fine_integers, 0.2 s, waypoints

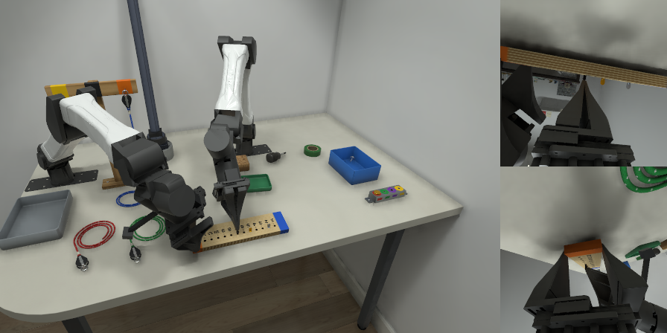R 461 48 22, -10 59 -80, -99 2 14, 59. L 468 154 38, 80 -1 -60, 3 100 1, 1. Camera 983 15 536, -81 27 -53, 31 95 0
46091,4771,2204,-18368,19735,7473,5940,46767,15369,3804,377,22199,4,63

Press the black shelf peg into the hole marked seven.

46091,4771,2204,-18368,19735,7473,4940,46756,15371,3764,373,22193,10,0
